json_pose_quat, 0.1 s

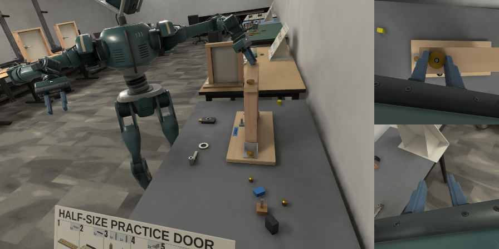R 524 -309 1115, 81 7 -58, 9 -100 0, 38. L 385 550 1083, 36 35 -87, 71 -70 1, 29. Base. Camera 1360 -28 1378, -86 18 -48, 28 95 -14
{"right": {"position": [0.524, -0.309, 1.115], "rotation": [0.020, -0.888, -0.043, -0.457], "gripper": 0.038}, "left": {"position": [0.385, 0.550, 1.083], "rotation": [0.096, -0.891, -0.372, -0.241], "gripper": 0.029}, "base": [0.000, 0.000, 0.000]}

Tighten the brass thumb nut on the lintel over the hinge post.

{"right": {"position": [0.524, -0.309, 1.116]}, "left": {"position": [0.383, 0.551, 1.083], "rotation": [0.041, -0.951, -0.170, -0.256], "gripper": 0.019}}
